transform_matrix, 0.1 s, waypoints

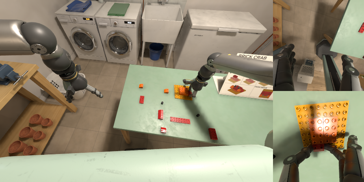R 549 -424 848, 1 1 -100, 98 -19 1, 25, tips 0 -22 144, 23 87 141, 0 20 145, -23 79 145. L 420 243 1060, 0 0 -100, 0 -100 0, 126, tips 0 76 145, 23 -74 147, 0 -74 147, -23 -74 147. Base. Camera 124 -3 1528, 56 -2 -83, -4 -100 0
right matrix: 0.189 0.982 0.011 0.549 0.982 -0.190 0.005 -0.424 0.007 0.010 -1.000 0.848; gripper: 0.025; thumb: 0.000 -0.022 0.144; index: 0.023 0.087 0.141; middle: 0.000 0.020 0.145; ring: -0.023 0.079 0.145
left matrix: 1.000 0.000 -0.001 0.420 0.000 -1.000 0.000 0.243 -0.001 0.000 -1.000 1.060; gripper: 0.126; thumb: 0.000 0.076 0.145; index: 0.023 -0.074 0.147; middle: 0.000 -0.074 0.147; ring: -0.023 -0.074 0.147
base: 0.000 0.000 0.000

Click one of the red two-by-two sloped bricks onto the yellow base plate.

right matrix: 0.197 0.980 0.011 0.548 0.980 -0.197 0.004 -0.425 0.006 0.010 -1.000 0.838; gripper: 0.010; thumb: 0.000 0.002 0.133; index: 0.023 0.089 0.139; middle: 0.000 -0.015 0.127; ring: -0.023 0.078 0.145
left matrix: 1.000 0.000 -0.001 0.421 0.000 -1.000 0.000 0.242 -0.001 0.000 -1.000 1.060
